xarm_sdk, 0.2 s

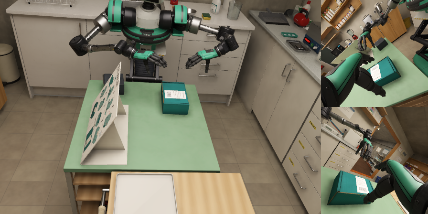R 499 60 990, 22 61 -77, 27 71 64, 96, tips 15 -12 123, 21 101 126, 4 106 125, -12 107 121, -27 101 104. L 480 281 997, 1 -26 -96, -3 96 -26, 96, tips 15 12 123, 21 -104 125, 4 -106 125, -13 -107 122, -28 -103 103. Base. Camera 1763 -23 1683, -80 8 -60, 3 100 9
right.set_servo_cartesian([498.9, 60.1, 989.7, 139.9, -0.5, 159.5])
right.set_gripper_position(850)
right.move_thumb(15.0, -12.1, 123.0)
right.move_index(20.6, 101.4, 125.6)
right.move_middle(4.0, 106.0, 125.4)
right.move_ring(-12.4, 106.7, 121.5)
right.move_little(-27.1, 100.9, 104.1)
left.set_servo_cartesian([479.6, 280.6, 996.8, -164.7, 0.2, -178.3])
left.set_gripper_position(850)
left.move_thumb(15.3, 12.4, 122.9)
left.move_index(21.0, -103.9, 124.8)
left.move_middle(3.9, -106.3, 125.3)
left.move_ring(-12.6, -106.8, 121.8)
left.move_little(-27.7, -103.2, 102.9)
base.move(0.0, 0.0, 0.0)

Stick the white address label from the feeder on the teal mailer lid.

finish()
